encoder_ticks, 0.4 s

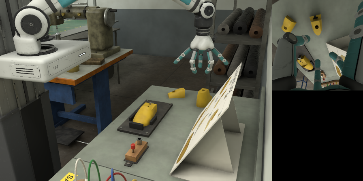R joints -34 54 67 0 59 116, 619 381 197, 0 -1 -100, 15 -99 1, 71, tips 0 -44 147, 113 -36 129, 26 35 146, -26 35 147, -113 -36 129. Torso joints 780. Camera 729 -790 568, -31 87 -38, 94 33 -4
1658,2659,2811,2044,2724,3368,71,0,-44,147,113,-36,129,26,35,146,-26,35,147,-113,-36,129,780

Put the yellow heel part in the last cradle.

1643,2784,2677,2050,2732,3657,71,0,-44,147,113,-36,129,26,36,146,-25,36,147,-113,-36,129,780
